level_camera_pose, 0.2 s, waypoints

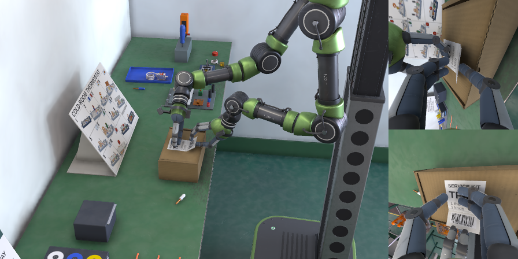R -68 1158 1697, -11 94 -33, 10 34 94, 18, tips 0 -19 145, 12 17 146, -12 16 146. L 10 1149 1700, -84 53 13, 52 85 -8, 17, tips 0 19 146, 12 -16 146, -12 -16 147. Base. Camera 2068, 0 54 84, 100 0 0
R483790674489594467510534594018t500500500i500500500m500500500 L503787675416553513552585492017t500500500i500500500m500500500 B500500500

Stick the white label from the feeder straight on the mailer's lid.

R483791674489594467510534594027i500505501m500512503 L503787675416553513553585492001t500495497
